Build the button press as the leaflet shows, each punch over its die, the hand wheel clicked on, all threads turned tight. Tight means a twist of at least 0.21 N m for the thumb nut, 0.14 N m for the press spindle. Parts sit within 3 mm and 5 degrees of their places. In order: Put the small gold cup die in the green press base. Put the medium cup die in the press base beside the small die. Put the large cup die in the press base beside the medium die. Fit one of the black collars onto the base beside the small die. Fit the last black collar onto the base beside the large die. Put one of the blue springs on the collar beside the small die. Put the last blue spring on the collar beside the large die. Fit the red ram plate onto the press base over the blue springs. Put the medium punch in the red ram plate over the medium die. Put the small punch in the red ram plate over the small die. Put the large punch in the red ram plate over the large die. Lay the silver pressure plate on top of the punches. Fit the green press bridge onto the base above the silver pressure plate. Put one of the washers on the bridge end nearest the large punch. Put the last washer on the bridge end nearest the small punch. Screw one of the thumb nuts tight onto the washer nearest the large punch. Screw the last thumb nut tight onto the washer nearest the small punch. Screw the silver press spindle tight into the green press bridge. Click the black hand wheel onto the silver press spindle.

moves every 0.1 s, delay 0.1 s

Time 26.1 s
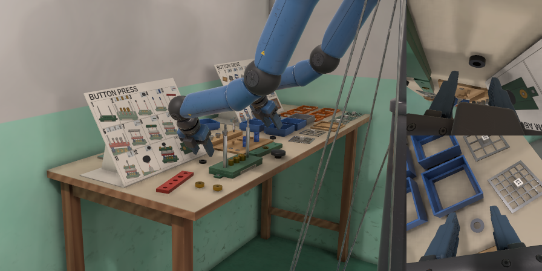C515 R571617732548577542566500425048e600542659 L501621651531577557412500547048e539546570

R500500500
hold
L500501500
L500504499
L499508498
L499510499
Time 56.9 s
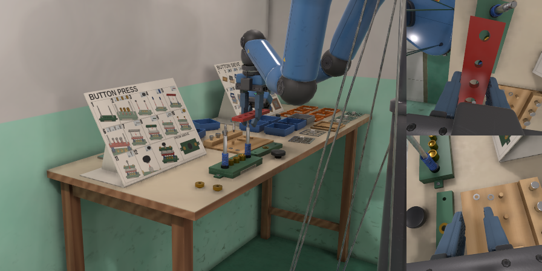C515 R541606693463577448418500558030e610545661 L538586637500600500418500557040e561551564

L475501491
L481503493
L489506496
L496512498
L500517499
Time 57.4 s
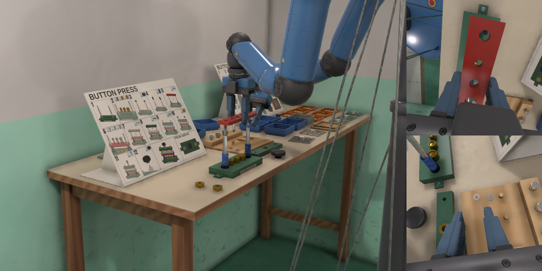C515 R541606692463577448418500558030e610545661 L527589633500600500418500557040e559551563

L501519500
L500519500
L500520500
L500523500
L501524500
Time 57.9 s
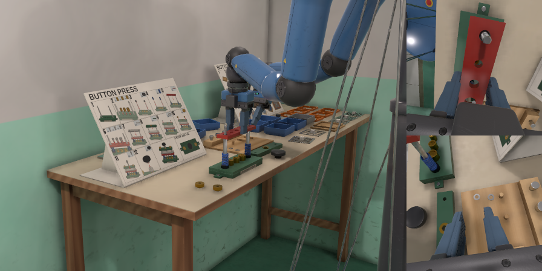C515 R541606692463577448418500558030e610545661 L527600633500600500418500557040e560552561

L501522500
L501515500
L500508500
L500502500
hold
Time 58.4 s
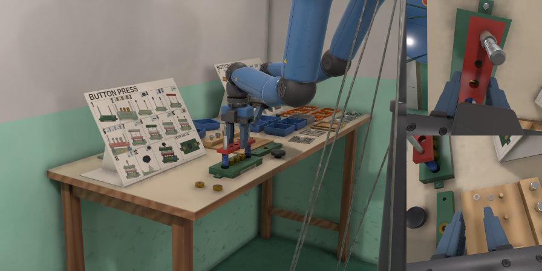C515 R541606692463577448418500558030e610545661 L527611633500600500418500557040e560552560

hold
L501500500500500500512
hold
hold
hold
hold
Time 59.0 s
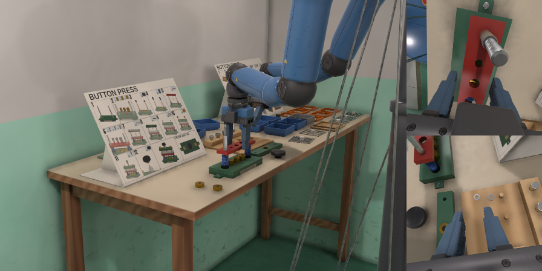C515 R541606692463577448418500558030e610545661 L527611633500600500418500557052e560552560

hold
R497501501501501499500 L500496499
R491502504502504498500 L500490499
R481504509504510496512 L497487496500503500500
R470507516508517494500 L491487490500508500500
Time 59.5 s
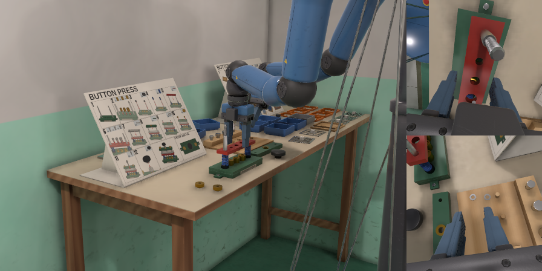C515 R538607694462579451421501562030e609545661 L527609633500600500418500558052e560552560

R462509520510522491500 L484491480499514500500
R457509522509524489500 L477494471499521500500
R459508521508523489500 L472495464499528501500
R467507517507519490500 L469494459500533501500
R477505512505514493500 L470493455500537500500
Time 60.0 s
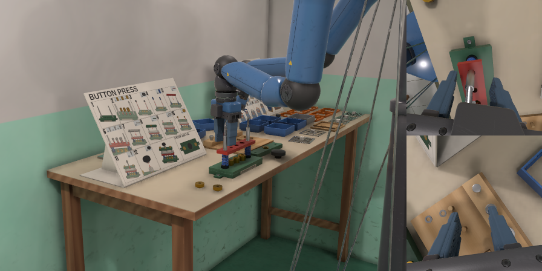C515 R517612705465591479452501588042e597539664 L515604618499600500447500585052e561553554

R486502508503509496500 L473493453499540500500
R493501505502505498500 L477493455499539501500
L480494460500535500500
L483495466500531500500
L487496473499525500500
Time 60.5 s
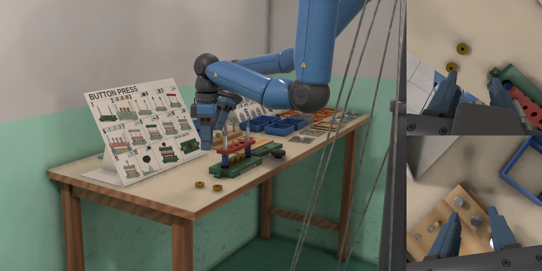C515 R511613708468594487463500593042e589533667 L502601594500600501514499599052e565553547

R500500500 L491497480499518500500
L494498487499512500500
L497498493499506500500
hold
hold
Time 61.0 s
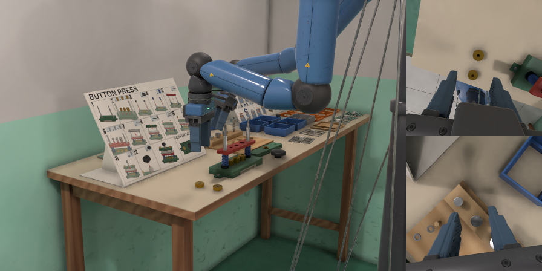C515 R511613708468594487463500593042e589534667 L498599586501600500539500592052e566553546

hold
R501504500
R501508501 L499500500500501500500
R500511501
R500511501 L500500500
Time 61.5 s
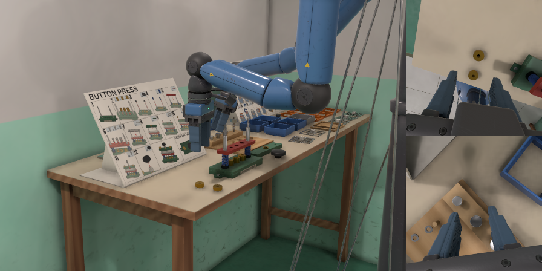C515 R512616708468594487463500593042e589533668 L498599586500600500540500592052e566553547

R500508500
R500505500500501500467
R500502500
hold
hold
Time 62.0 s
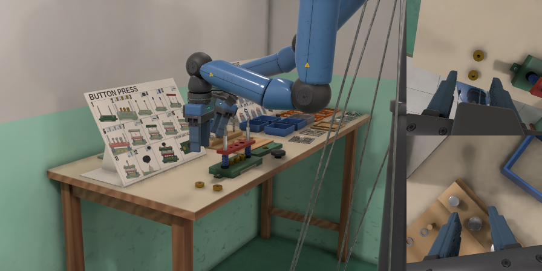C515 R512619708468594487463500593037e587531669 L498599586500600500540500592052e566553547

hold
hold
R500499500
R500493500
R500487500
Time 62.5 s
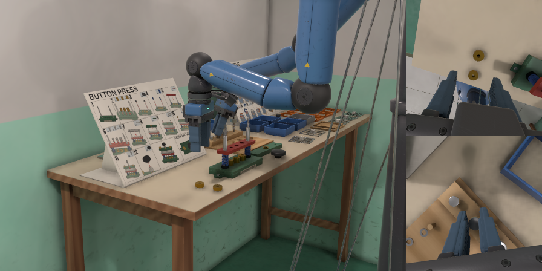C515 R512619708468594487463500593019e587531669 L498599586500600500540500592052e566553547

R501482498
R502478493
R504476478
R506478461500501500500
R508482447500502500500
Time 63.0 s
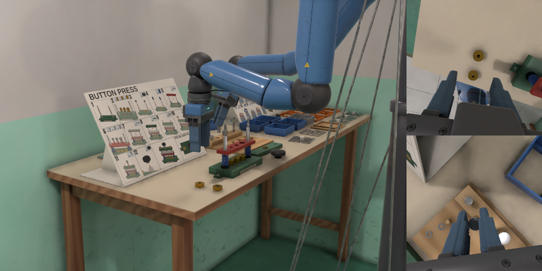C515 R513608702468594488464500593019e593538662 L498599586500600500540500592052e566553547

R509486440499503500500
R509489438499503500500
R509491439499502499500
R509492438499502499500
R510493438500503500500
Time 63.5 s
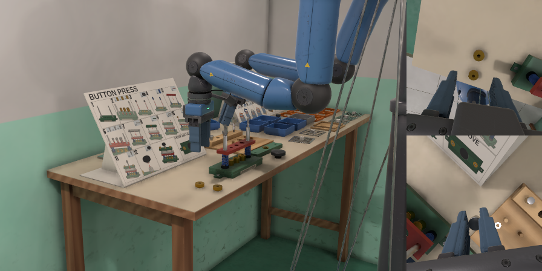C515 R518600669468594490469500595019e608549643 L498599586500600500540500592052e566553547

R510495439
R510497442499502500500
R510499450499502500500
R508501460499501500500
R505502473499501500500
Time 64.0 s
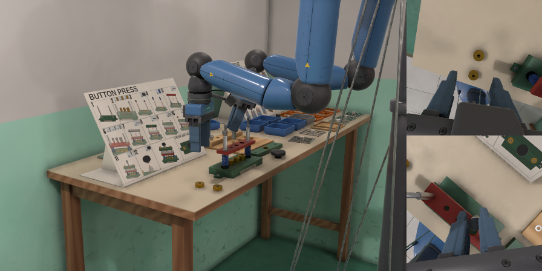C515 R523599638467594491473499596019e621552633 L498599586500600500540500592052e566553547

R503502484
R501501493
hold
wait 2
R501501500
R501503500
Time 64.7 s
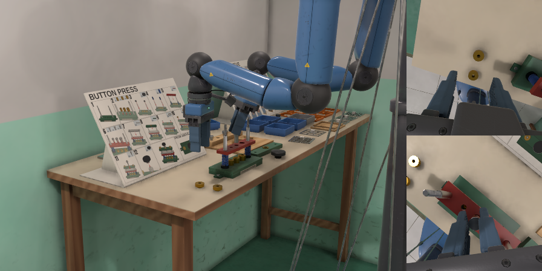C515 R524599632467594491474500597019e623553632 L498599586500600500540500592052e566553547

R501505500
R501505500
R501505500
R501505500
R501506499
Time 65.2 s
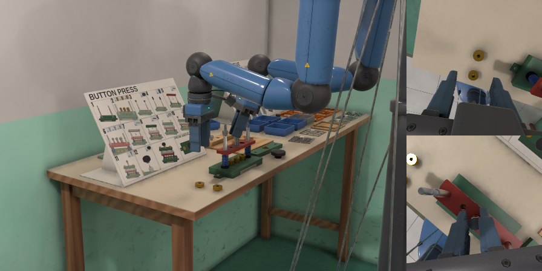C515 R525602632467594491474500597019e624553632 L498599586500600500540500592052e566553547

R501505499
R501505500
R501505500
R500505499
R500505499
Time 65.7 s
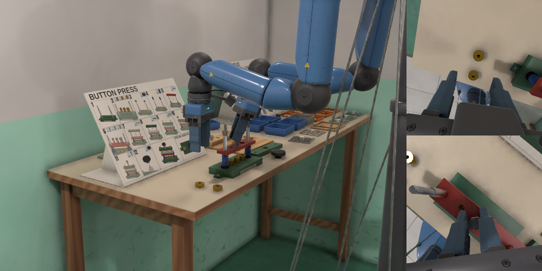C515 R525605632467594491474500597019e624553632 L498599586500600500540500592052e566553547

R500505500
R501505500
R501503500
hold
hold
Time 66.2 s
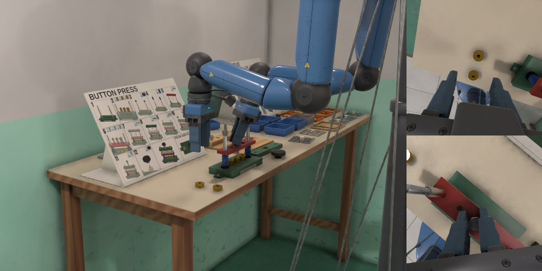C515 R525608632467594491474500596019e624553632 L498599586500600500540500592052e566553547

R500500500500500500510
hold
hold
hold
R500499500
R500494500 L498500497
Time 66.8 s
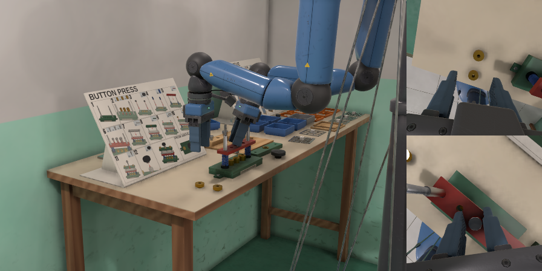C515 R525608632467594491474500596029e624553632 L498599586500600500540500592052e566553547

R500488500 L495500493
R499487509 L489499486
R497490521500500499509 L483499479
R493495536501500498500 L481500477
R489500549501501497500 L483501479
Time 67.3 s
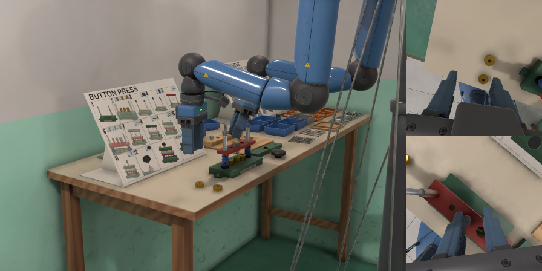C515 R524603639468594491474500596029e623553633 L492599579501600500540499592052e565553547

R486504556 L487500484
R484507558500501499500 L492500490
R483509558500502500500 L497500495
R481511557501503501500
R481512555501502502500 L500499500
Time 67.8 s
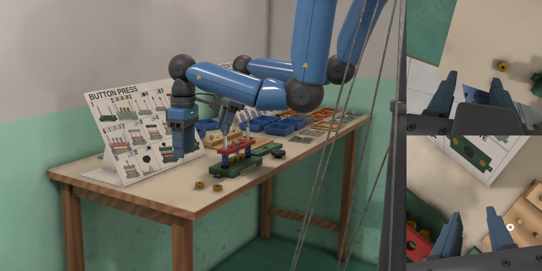C515 R515606670470595492476501597038e608549641 L487599572501600500540500592052e562553548

R481512554500502502500
R483511547
R486509539501502501500
R490506528
R494503516
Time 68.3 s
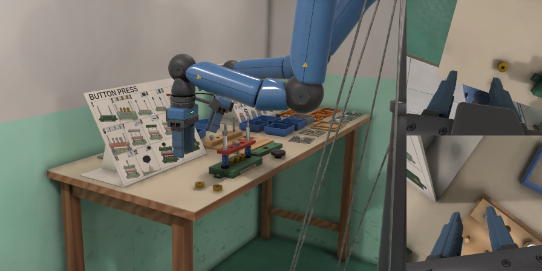C515 R506613696467594493479501598038e592539657 L487599572500600500540500592052e562553548

R497501507500500501500
R499500502
hold
hold
R501504501
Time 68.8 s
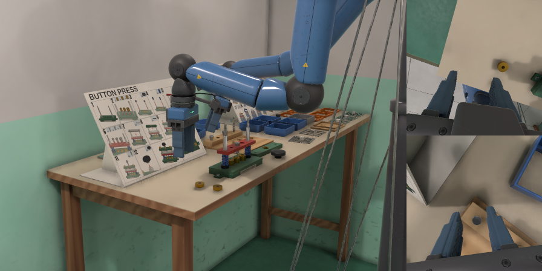C515 R505613699467594493480500598038e589536661 L487599572500600500540500592052e562553548

R501509501
R500511501
R500511500
R500508500
R500505500501500500470
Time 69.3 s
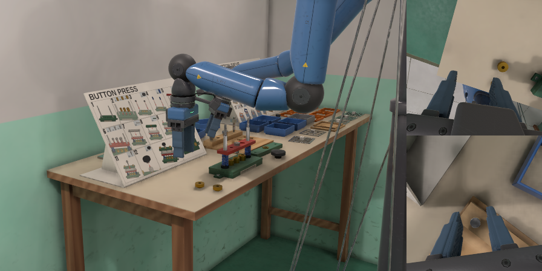C515 R505618699467594493480501598038e587535662 L487599572500600500540500592052e562553548

hold
hold
hold
hold
hold
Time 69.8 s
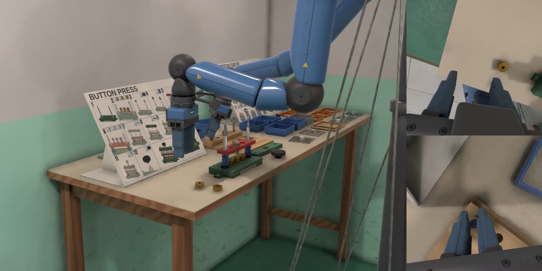C515 R505619699467594493479500598015e587534662 L487599572500600500540500592052e562553548

R500499500
R500493500
R500487500
R501482498
R502479493500498500500
R504477479500494500500
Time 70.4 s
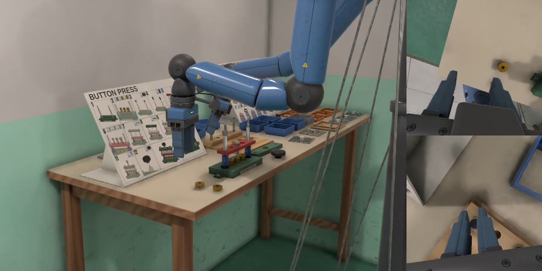C515 R505614699467594493480500598015e589536660 L487599572500600500540500592052e562553548

R507478462499489500500
R509482449499485500500
R510486441500483500500
R511489437500482500500
R512491436499482500500
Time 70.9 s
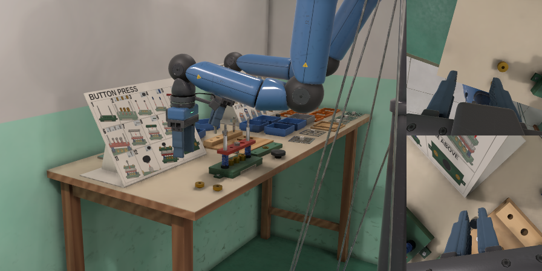C515 R509603678468594487459499591015e599545649 L487599572500600500540500592052e562553548

R512492437499482499500
R512493438499482499500
R512495439499482500500
R513497442499483500500
R512499451499485500500
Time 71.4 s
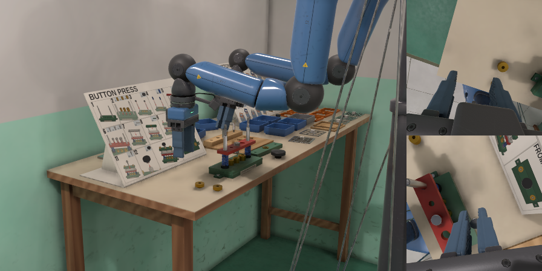C515 R516599643475594477431499572015e608549637 L487599572500600500540500592052e562553548

R510501462499488500500
R508502474499492500500
R504502485500496500500
R502501493500498500500
hold
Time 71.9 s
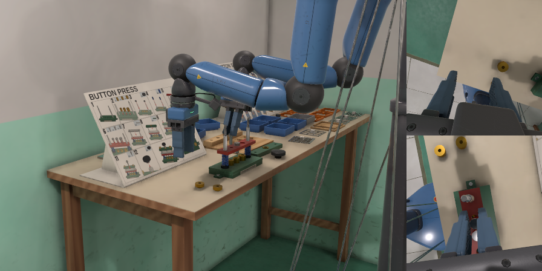C515 R521599625480594472418500558015e612551633 L487599572500600500540500592052e562553548

hold
hold
R500501500
R500503500
R501505501
R501505501
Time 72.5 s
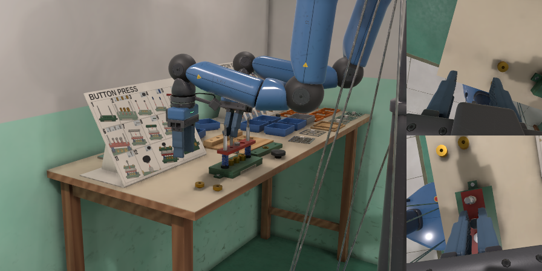C515 R521600624480594472418500557015e612551633 L487599572500600500540500592052e562553548

R501505500
R501505500
R501506500
R500505500
R500505500
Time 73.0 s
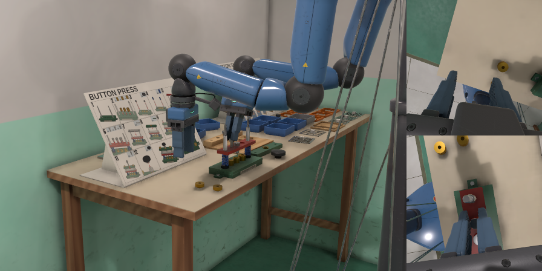C515 R521603624480594472418500557015e613551633 L487599572500600500540500592052e562553548

R500505500
R500505500
R500505500
R500505500
R500505500
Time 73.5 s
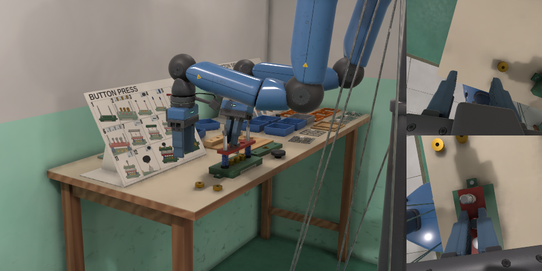C515 R521606624480594472418500557015e612551633 L487599572500600500540500592052e562553548

R501503500
hold
R500500500
hold
R500500500500500500510
hold
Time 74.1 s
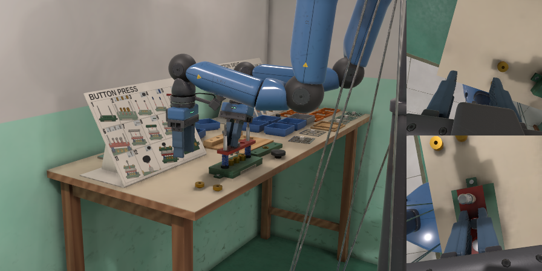C515 R521608624480594472418500557015e612551633 L487599572500600500540500592052e562553548

hold
hold
hold
R500495500
R500489500
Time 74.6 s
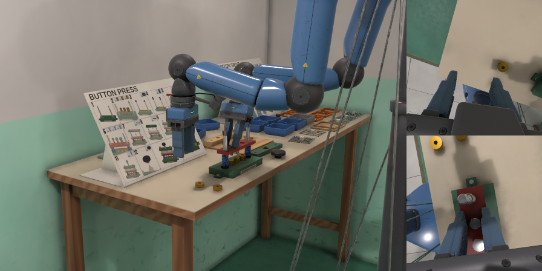C515 R521608624480594472418500557025e612551633 L487599572500600500540500592052e562553548

R500487504500494500500
R500490510500486499521
R500495518500478499500
R500501524501470500500
R501504529501464500500
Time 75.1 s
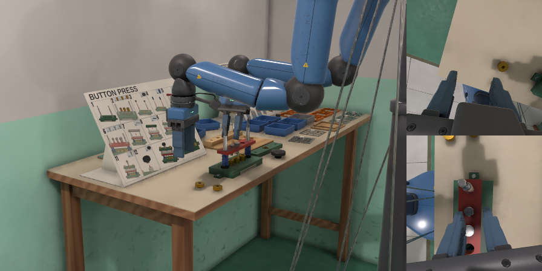C515 R521603630489594468406500534036e608550635 L487599572500600500540500592052e562553548

R502504532500461500500
R503503535500458500500
R504504538501455500500
R503504540501454500500
R503504541500454500500
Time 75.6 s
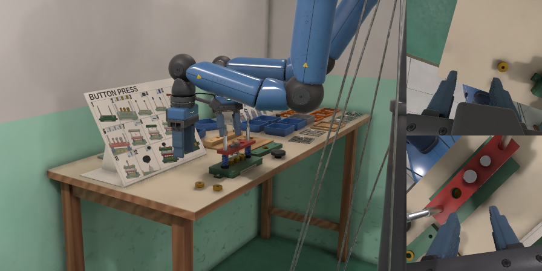C515 R523606650514594470410500456046e592543643 L487599572500600500540500592052e562553548

R503504542500453500500
R502504542501453500500
R501504542501454500500
R501504543501454500500
R500504543501454500500
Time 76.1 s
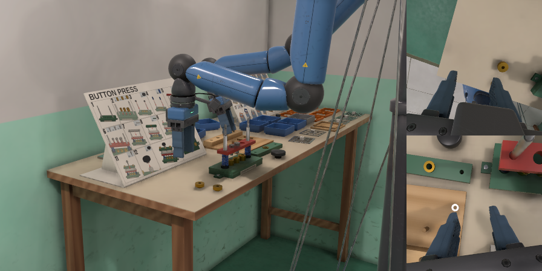C515 R524608673533594492478499403046e578532651 L487599572500600500540500592052e562553548

R499504543501453500500
R498504543501453500500
R497504543501454501500
R497505543501454501500
R496505543501453501500
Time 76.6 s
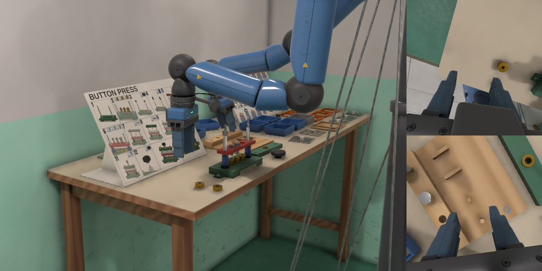C515 R523611697527594520562499421046e576530655 L487599572500600500540500592052e562553548

R496504540501455500500
R496503537501459501500
R496503530500465501500
R497503523501472501500
R498502516501480501500
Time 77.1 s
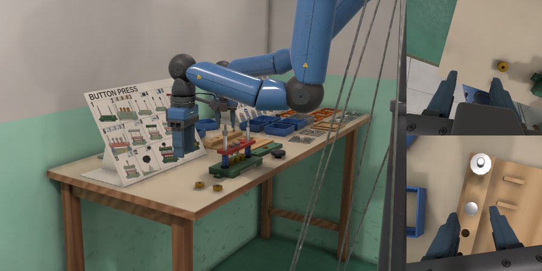C515 R521613717505594533599499486046e584534659 L487599572500600500540500592052e562553548

R499501511501488501500
R498500506500494501500
R499500501500498500500
hold
hold
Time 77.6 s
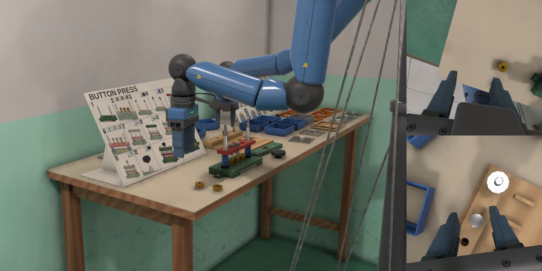C515 R521613721499594534600500503046e586534661 L487599572500600500540500592052e562553548

R501504500
R501508500
R500510500
R500511500
R500509500
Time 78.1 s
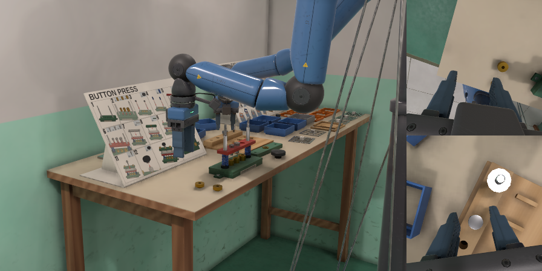C515 R521617721499594534600500503046e585533661 L487599572500600500540500592052e562553548

R500505500500499500468
hold
hold
hold
R500500500
